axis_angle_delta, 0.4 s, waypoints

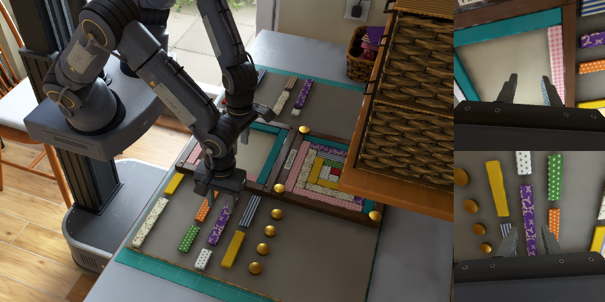R 502 -292 829, 0 0 -100, -100 0 0, 40. L 466 -75 820, 0 -1 -100, -28 -96 0, 40. Camera 785 -949 1716, -27 66 -70, 93 37 -1

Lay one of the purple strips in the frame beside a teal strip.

right position: 0.0 1.9 0.0
left position: 3.6 14.5 0.8; rotation: 0.01 0.00 -1.00 27.0
